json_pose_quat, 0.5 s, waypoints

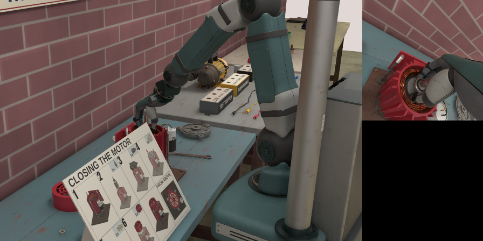R 536 -88 170, 2 0 -100, 98 -21 2, 30, tips 17 22 124, 24 66 125, 6 67 125. Base. Camera -331 1032 720, 52 -79 -34, -83 -56 2
{"arm": {"position": [0.536, -0.088, 0.170], "rotation": [0.006, 0.778, 0.628, 0.005], "gripper": 0.030, "thumb": [0.017, 0.022, 0.124], "index": [0.024, 0.066, 0.125], "middle": [0.006, 0.067, 0.125]}, "base": [0.000, 0.000, 0.000]}

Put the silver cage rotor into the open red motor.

{"arm": {"position": [0.533, -0.088, 0.178], "rotation": [0.001, 0.778, 0.628, 0.000], "gripper": 0.049, "thumb": [0.015, 0.017, 0.125], "index": [0.024, 0.077, 0.126], "middle": [0.007, 0.083, 0.125]}}
